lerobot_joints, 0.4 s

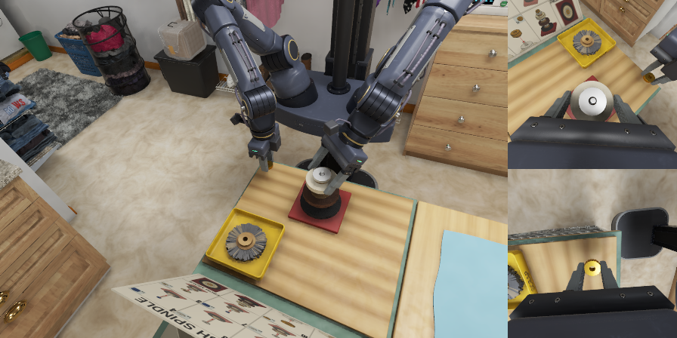R joints -1 40 27 99 -41 61 -41, 458 -81 70, 0 0 -100, -100 0 0, 29. L joints -8 22 0 108 7 26 133, 516 102 142, 40 -41 -82, -71 -71 0, 79. Torso joints 511. Base. Camera 1016 240 752, -56 -38 -74, -44 89 -12
{"right_j1.pos": -0.7, "right_j2.pos": 40.1, "right_j3.pos": 26.7, "right_j4.pos": 98.7, "right_j5.pos": -41.3, "right_j6.pos": 60.7, "right_j7.pos": -40.8, "right_grip.pos": 26, "left_j1.pos": -8.3, "left_j2.pos": 22.2, "left_j3.pos": -0.5, "left_j4.pos": 107.7, "left_j5.pos": 6.5, "left_j6.pos": 25.6, "left_j7.pos": 133.1, "left_grip.pos": 72, "t1.pos": 511.3, "forward.pos": 0.0, "left.pos": 0.0, "turn_left.pos": 0.0}

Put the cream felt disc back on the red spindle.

{"right_j1.pos": -0.7, "right_j2.pos": 40.1, "right_j3.pos": 26.7, "right_j4.pos": 98.7, "right_j5.pos": -41.3, "right_j6.pos": 60.7, "right_j7.pos": -40.8, "right_grip.pos": 1, "left_j1.pos": -7.7, "left_j2.pos": 22.8, "left_j3.pos": -0.3, "left_j4.pos": 108.0, "left_j5.pos": 6.9, "left_j6.pos": 24.8, "left_j7.pos": 132.4, "left_grip.pos": 89, "t1.pos": 511.4, "forward.pos": 0.0, "left.pos": -0.1, "turn_left.pos": 0.0}
